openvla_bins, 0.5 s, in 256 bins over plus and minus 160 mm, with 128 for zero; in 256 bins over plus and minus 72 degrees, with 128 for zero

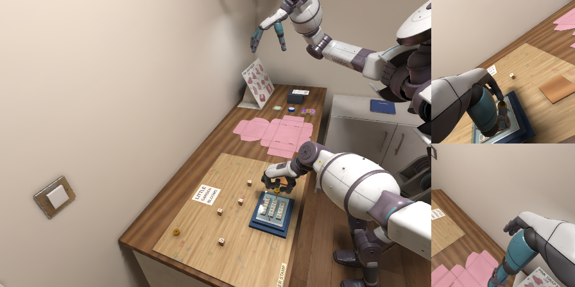R 260 -467 1137, 8 83 56, -98 -3 19, 119, tips 21 -14 152, 30 130 154, 6 130 155. L 246 190 939, 8 82 56, 90 18 -39, 8, tips 25 -37 133, 27 -76 136, 8 -56 79. Base. Camera 1644, -8 -83 -56

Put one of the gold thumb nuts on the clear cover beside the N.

128 128 128 128 128 128 255 128 128 128 128 128 128 128 128 128 129 131 131 127 126 129 0 128 128 128 128 128 128 128 128 128 128 128 128
